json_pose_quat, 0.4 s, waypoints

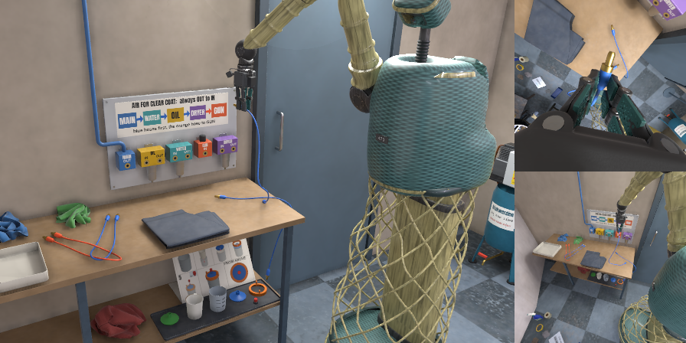R 502 -509 1301, 0 -4 -100, -95 -31 1, 16. Base. Camera 1496 1191 1774, -50 -79 -36, -85 52 3
{"arm": {"position": [0.502, -0.509, 1.301], "rotation": [0.016, 0.809, -0.588, 0.011], "gripper": 0.016}, "base": [0.000, 0.000, 0.000]}

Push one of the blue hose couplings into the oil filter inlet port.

{"arm": {"position": [0.648, -0.564, 1.287], "rotation": [-0.005, 0.733, -0.680, -0.009], "gripper": 0.000}}
